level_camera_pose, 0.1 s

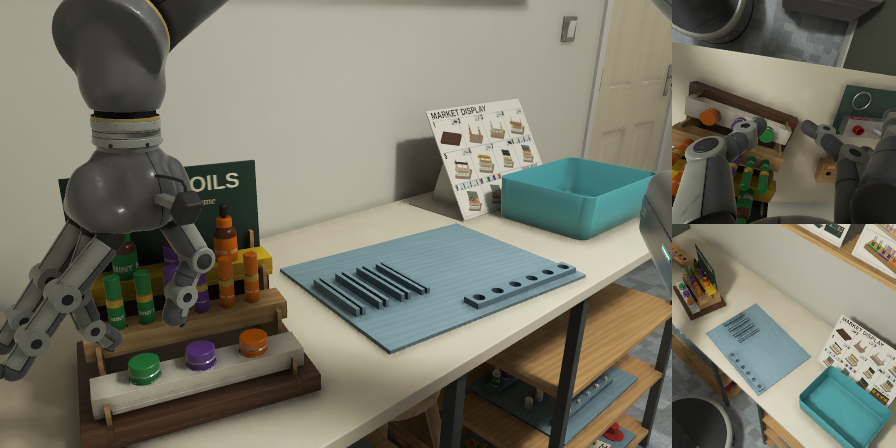R -196 279 488, -4 100 -3, -71 -5 -71, 45, tips 0 -35 175, 30 124 157, 0 33 178, -30 117 164. Base. Camera 475, 0 34 94, 100 0 0
R451570372496600497429495429045t500500500i500500500m500500500r500500500 B500500500

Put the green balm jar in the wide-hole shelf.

done
